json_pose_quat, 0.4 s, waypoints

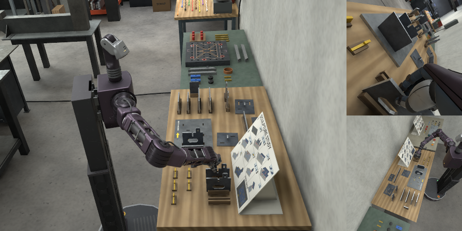R 442 -275 95, 25 -6 -97, 23 97 0, 0, tips 13 33 104, 20 46 105, 6 46 105, -8 34 52, -18 33 46. Base. Camera 108 -1469 1246, 11 82 -56, 98 -18 -7
{"arm": {"position": [0.442, -0.275, 0.095], "rotation": [0.128, 0.113, 0.985, -0.015], "gripper": 0.000, "thumb": [0.013, 0.033, 0.104], "index": [0.020, 0.046, 0.105], "middle": [0.006, 0.046, 0.105], "ring": [-0.008, 0.034, 0.052], "little": [-0.018, 0.033, 0.046]}, "base": [0.000, 0.000, 0.000]}

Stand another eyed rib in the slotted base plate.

{"arm": {"position": [0.441, -0.276, 0.104], "thumb": [0.020, 0.076, 0.073], "index": [0.014, 0.024, 0.093], "middle": [0.003, 0.024, 0.091], "ring": [-0.008, 0.034, 0.051], "little": [-0.017, 0.032, 0.046]}}
